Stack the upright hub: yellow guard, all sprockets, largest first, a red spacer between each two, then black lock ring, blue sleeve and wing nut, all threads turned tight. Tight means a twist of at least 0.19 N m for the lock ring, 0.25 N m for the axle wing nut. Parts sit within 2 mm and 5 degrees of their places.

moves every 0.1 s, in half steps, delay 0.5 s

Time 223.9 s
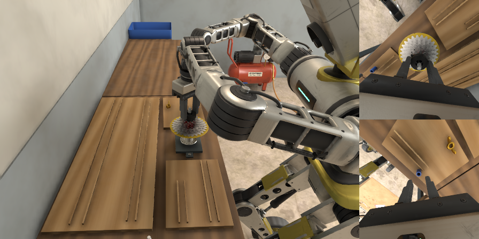C534 R517613471500600500411500546032e574558516 L507604412499600500421500439041e523555342

hold
hold
L500500500500500500510
L500500500500500500509
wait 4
L500500500500496500500
L501500497498462501500
L501502497498422501500
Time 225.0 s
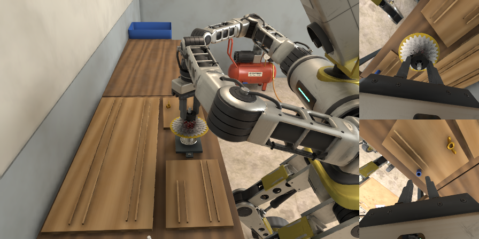C534 R518613471500600500411500546032e574558516 L507604412499600501419500441041e523555342

L500502500500400500500e503488501
L500500500502396499500
L500498500502396499500e504486499
L500500500500396500500
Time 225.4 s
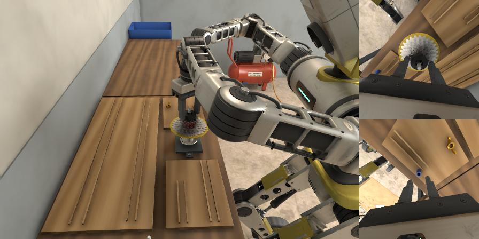C534 R517613471500600500411500546032e574558516 L507604412499600500427499431050e523555342

L501500502500394500500
L500500500501394502500e504484499
L500500500501396502500
L500500500502396499500e506482501
